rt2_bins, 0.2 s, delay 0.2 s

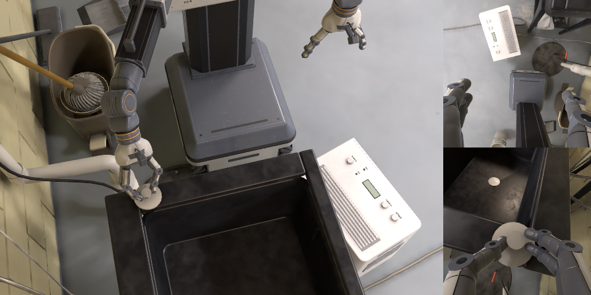R 702 -385 969, 63 3 -77, 28 -94 19, 20, tips 0 -19 145, 12 18 146, -12 18 146. L 490 168 1118, 0 0 -100, 0 -100 0, 126, tips 0 75 145, 12 -74 147, -12 -74 147. Camera 1268 -297 2259, -44 9 -89, 24 97 -2

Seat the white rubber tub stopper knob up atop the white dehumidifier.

0 127 128 129 128 128 128 255 128 128 128 128 127 128 128 128 128 128 128 128 128 128 128 0 128 128 128 128 128 128 128 128 128
